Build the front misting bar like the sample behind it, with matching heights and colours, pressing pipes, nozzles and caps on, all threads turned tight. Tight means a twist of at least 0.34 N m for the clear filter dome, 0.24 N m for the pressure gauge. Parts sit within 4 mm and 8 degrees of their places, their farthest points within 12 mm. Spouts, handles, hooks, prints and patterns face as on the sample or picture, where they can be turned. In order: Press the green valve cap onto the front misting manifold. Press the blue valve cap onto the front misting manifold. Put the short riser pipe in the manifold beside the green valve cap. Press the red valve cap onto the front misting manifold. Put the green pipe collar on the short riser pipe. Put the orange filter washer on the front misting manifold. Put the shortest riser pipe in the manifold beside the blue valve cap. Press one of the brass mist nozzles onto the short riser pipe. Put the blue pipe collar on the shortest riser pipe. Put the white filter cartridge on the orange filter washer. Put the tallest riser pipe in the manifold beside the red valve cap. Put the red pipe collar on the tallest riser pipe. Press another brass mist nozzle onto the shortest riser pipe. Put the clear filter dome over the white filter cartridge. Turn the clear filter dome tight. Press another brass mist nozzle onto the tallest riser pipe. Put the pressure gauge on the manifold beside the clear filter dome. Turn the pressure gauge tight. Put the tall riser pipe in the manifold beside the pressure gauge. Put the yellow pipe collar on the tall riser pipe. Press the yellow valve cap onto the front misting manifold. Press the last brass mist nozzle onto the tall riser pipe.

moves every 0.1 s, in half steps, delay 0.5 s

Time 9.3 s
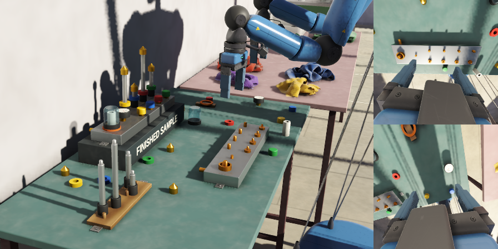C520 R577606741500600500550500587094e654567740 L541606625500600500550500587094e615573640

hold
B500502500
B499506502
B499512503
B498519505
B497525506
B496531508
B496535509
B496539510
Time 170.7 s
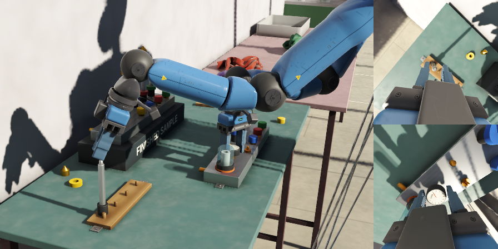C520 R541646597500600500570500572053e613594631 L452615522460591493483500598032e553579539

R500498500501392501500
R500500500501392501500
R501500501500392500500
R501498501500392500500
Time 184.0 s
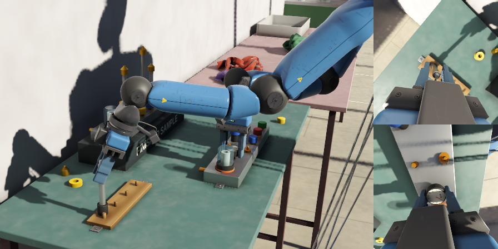C520 R540647597500600500593500464044e612594631 L452632522460592493483500598032e554580539

L501498501
hold
R501498501 L501498501
hold
R500496497 L499496499
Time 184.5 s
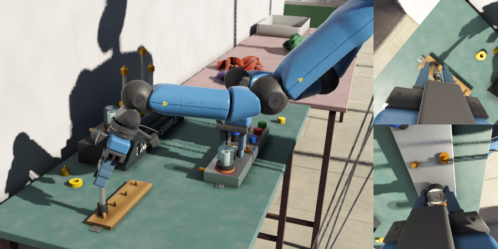C520 R540647597500600500593500464044e612594631 L452633521460592493483500598032e554580539

R500486497500500500500 L500484500
R500470500500496500500 L503470503
R496454504500488500500 L512466514500504500500
R488446513500480500500 L523466529500510500500
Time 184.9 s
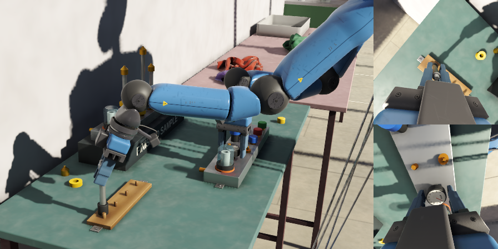C520 R541647597500600500592500460056e613594631 L452633522460592493483500599019e554580539

R477452525500474500500 L542466552500518500500
R468464536497468500500 L556466572499524499500
R463476544497464500500 L564468582500528497500
R459484549500464500500 L567472584501530499500
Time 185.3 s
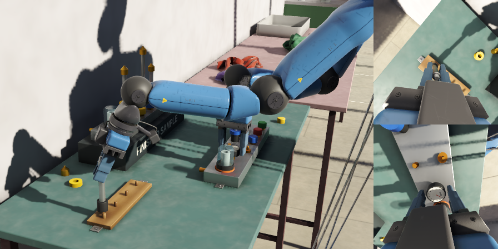C520 R540643597500600500592500461056e612594631 L452630522460592493483500598018e554580539

R458492556500466500500 L570476584501528499500
R455494562500466500500 L570480584501528499500
R457498566501466501500 L570486587500528500500
R458502567501466501500 L570490587500528500500
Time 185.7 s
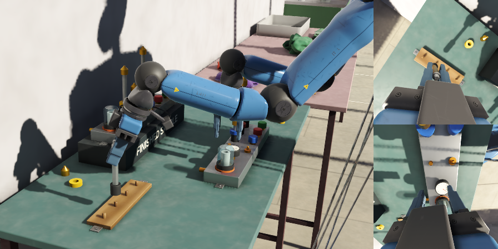C520 R536633602500600499598500480056e608592632 L461622532460591497495501600018e562587543

R463506569501464501500 L571494585500528500500
R464506564501464501500 L573498587500528500500
R470508557501466501500 L573500587501528501500
R473508551501466501500 L571500585503526500500
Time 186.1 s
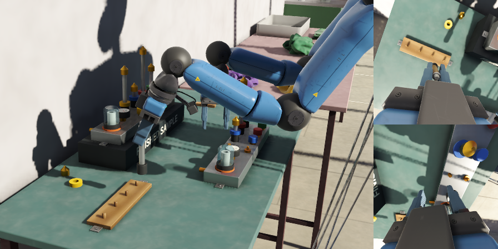C520 R526631614501600499600499507056e601588636 L476617551461592507517500599018e572595549

R475508545500464500500 L572502584503526500500
R475508542500464500500 L574504585501528501500
R477512541501466501500 L575502584500528500500
R477512538501468501500 L577502582501528499500
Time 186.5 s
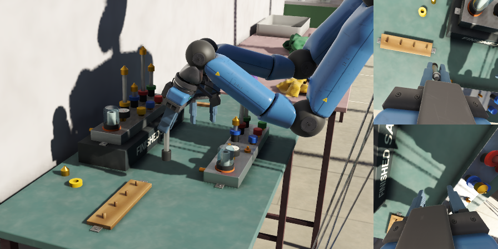C520 R518632629500600499594500533056e596584642 L492615569462592514537501593018e583600554

R481510534500476500500 L576504580501528499500
R486508525500486500500 L579506577500526500500
R492504515500494500500 L579512574499522499500
L576518568500516497500
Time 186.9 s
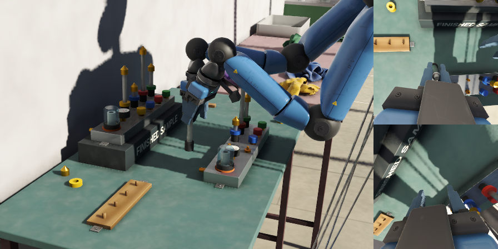C520 R512634640501600500582500557056e591581646 L508616588465591522555501583018e594604556

L558518552501510499500
L537516533
L516510515
L504502504
